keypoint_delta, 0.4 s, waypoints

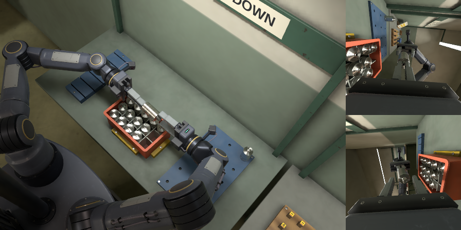R -7 943 510, -72 5 69, 4 100 -3, 50. L -82 942 572, 72 8 -69, 6 -100 -6, 9. Base. Camera 1138, 2 87 49, 100 -3 0

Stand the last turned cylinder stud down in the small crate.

R582476491498609501540593460 L526458467484610516473588527 B500500500
